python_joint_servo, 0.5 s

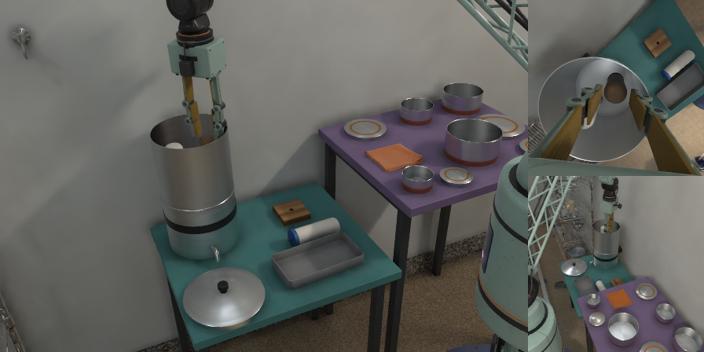R joints -1 44 92 0 44 90, 870 13 353, 0 0 -100, -100 -3 0, 56. Torso joints 152. Base. Camera 111 1046 983, 42 -74 -53, -88 -47 -6
arm.servo_j([-0.017, 0.764, 1.611, -0.005, 0.767, 1.565])
arm.gripper.move(0.056)
torso.move(0.152)
base.move(0.000, 0.000, 0.000)

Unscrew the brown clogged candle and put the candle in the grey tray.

arm.servo_j([-0.016, 0.786, 1.617, -0.002, 0.742, 2.381])
